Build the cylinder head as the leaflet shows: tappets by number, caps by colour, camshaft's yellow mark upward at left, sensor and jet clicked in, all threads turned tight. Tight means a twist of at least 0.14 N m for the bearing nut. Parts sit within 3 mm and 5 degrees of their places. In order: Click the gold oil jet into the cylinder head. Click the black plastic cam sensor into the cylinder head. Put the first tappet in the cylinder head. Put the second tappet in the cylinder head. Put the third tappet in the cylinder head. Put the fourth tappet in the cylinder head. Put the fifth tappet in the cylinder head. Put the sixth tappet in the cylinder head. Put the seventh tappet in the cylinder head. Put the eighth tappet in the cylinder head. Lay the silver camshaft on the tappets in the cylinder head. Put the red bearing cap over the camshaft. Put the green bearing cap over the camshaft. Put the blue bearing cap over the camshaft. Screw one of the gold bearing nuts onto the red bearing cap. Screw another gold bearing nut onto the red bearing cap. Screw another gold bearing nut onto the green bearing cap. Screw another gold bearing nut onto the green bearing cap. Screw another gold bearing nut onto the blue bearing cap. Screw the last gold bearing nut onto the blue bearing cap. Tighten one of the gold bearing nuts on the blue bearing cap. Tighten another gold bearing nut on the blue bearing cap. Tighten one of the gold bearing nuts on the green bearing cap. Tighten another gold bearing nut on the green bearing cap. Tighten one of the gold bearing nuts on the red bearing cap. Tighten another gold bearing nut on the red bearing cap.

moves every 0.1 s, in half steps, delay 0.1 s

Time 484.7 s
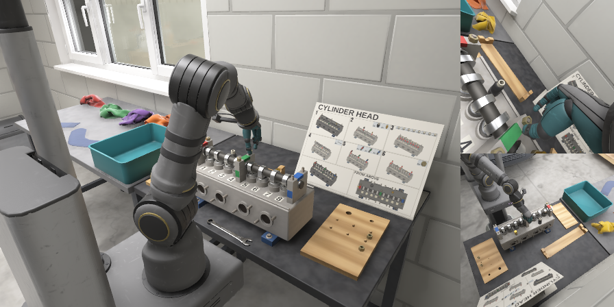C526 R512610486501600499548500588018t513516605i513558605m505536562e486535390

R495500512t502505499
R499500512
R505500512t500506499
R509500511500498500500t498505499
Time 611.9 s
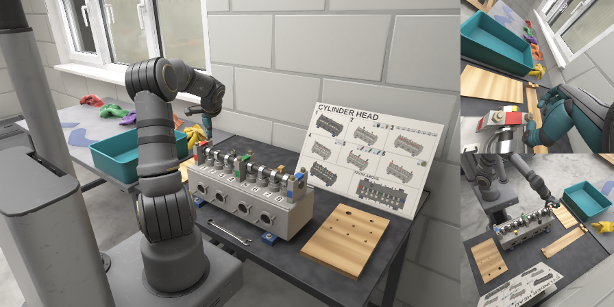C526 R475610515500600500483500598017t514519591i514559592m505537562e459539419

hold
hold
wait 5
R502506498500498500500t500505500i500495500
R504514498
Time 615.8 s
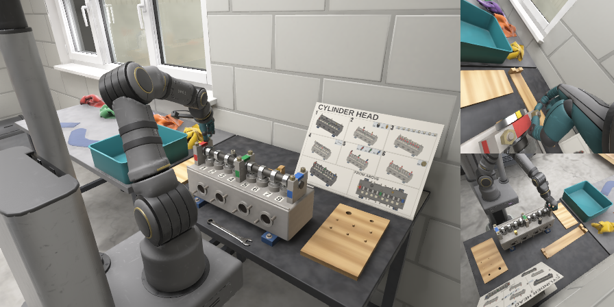C526 R475615514499600501532500595003t511529590i516549593m505538553e446541418

hold
hold
hold
R504500498500512500500
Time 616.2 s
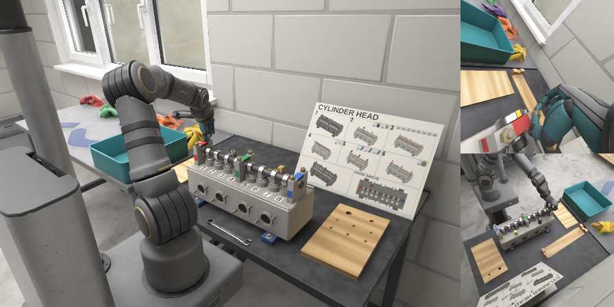C526 R475615514500600501527499596002t512529590i516549592m505538553e448541418

R504500498500522500500
R504500498498530500500
R504500498498530500500
R504498498500522500500
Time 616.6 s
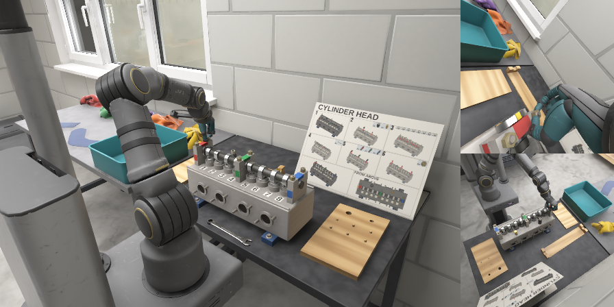C526 R475615514499600500540500592003t511529590i516549593m505538553e442543419

hold
hold
hold
R502498498500500500500
hold
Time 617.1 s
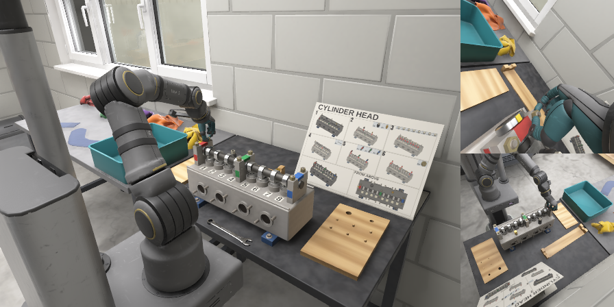C526 R475615514500600501544500590002t511529591i516550593m505538553e441544419

Rt511527477
hold
Rt508518488i504480486
R504500498t501504498i500496498
R504500498500504500500t500499500i500501500
Rt500498500i500502500
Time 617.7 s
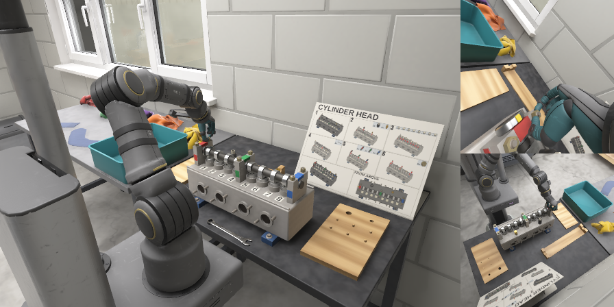C526 R475615514500600501544499590003t511528591i515549593m505538553e441544419

Rt500498500i500503500
R502498500t500497500i500503500
R502492500t501494500i499507500m500499503
R502480500t502492501i499510499m500500505
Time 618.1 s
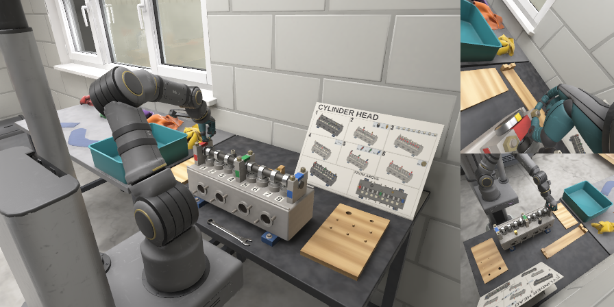C526 R475615514500600501545499589006t511526591i516552593m505538553e440544419

R500462496t502494500i498506499m500500505
R497438490t502497500i499502499m500500505
R488424473m500499504
R472428442498500500500t501500500m500499503
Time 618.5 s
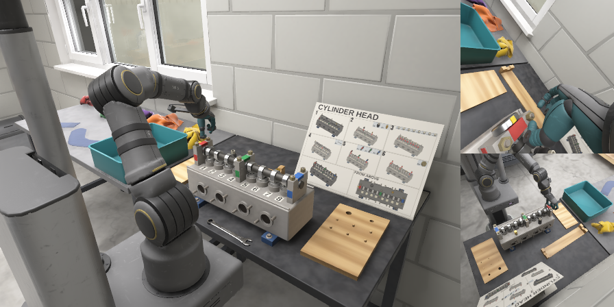C526 R475607513500600501545499589017t513519591i514560592m505537559e441541414

R458444415e493468402
R450454399m500500501e486476391
R453462401
R460468415
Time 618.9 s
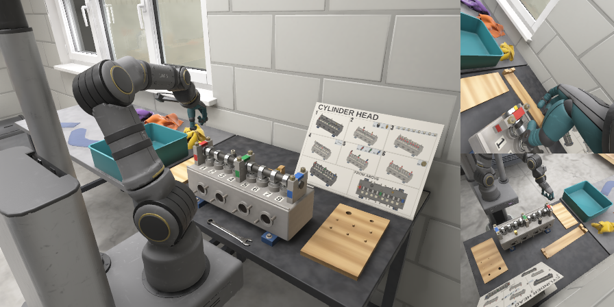C526 R468597501500600501545499589017t514519591i514559591m505536562e440537401

R471474436e481504431
R481480457e493504454
R490488475e500500472
R495494486e499502486
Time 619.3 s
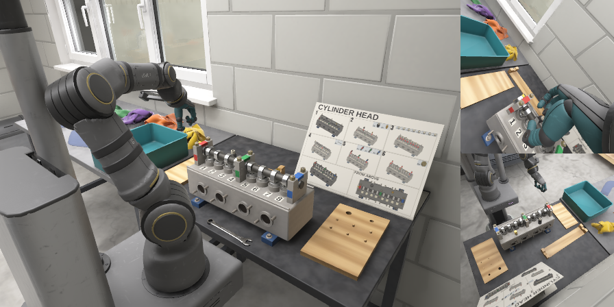C526 R461592487500600500545500589017t514519591i514559591m505537562e436537386

R499496492e497500492
Re498502496
hold
hold
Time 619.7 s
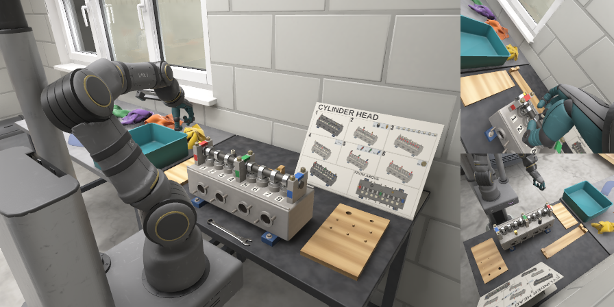C526 R461591486500600500545500589017t514519591i514559591m505537562e436538385

hold
hold
hold
hold
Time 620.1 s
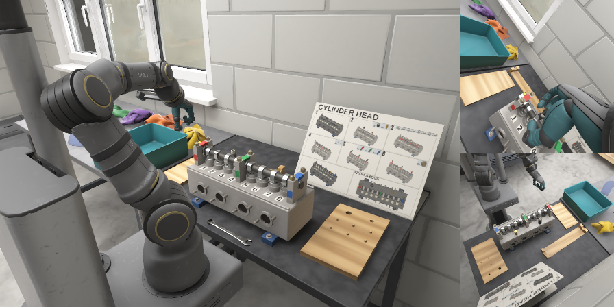C526 R461591486500600500545500589017t514519591i514559591m505537562e436538385

hold
hold
hold
hold
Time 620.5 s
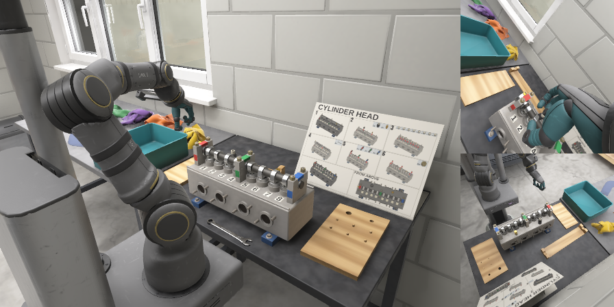C526 R461591486500600500545500589017t514519591i514559591m505537562e436538385

done
